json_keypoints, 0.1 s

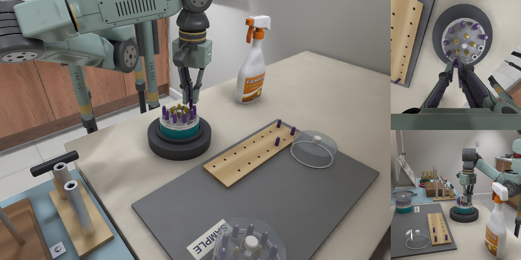R 518 143 127, 0 0 -100, -71 -70 0, 9. Base. Camera 1065 -94 456, -73 34 -60, 40 92 2
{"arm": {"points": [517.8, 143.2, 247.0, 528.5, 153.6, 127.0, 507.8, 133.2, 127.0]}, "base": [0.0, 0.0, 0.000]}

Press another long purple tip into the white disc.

{"arm": {"points": [516.9, 144.1, 241.0, 524.4, 151.5, 121.0, 509.8, 137.2, 121.0]}}
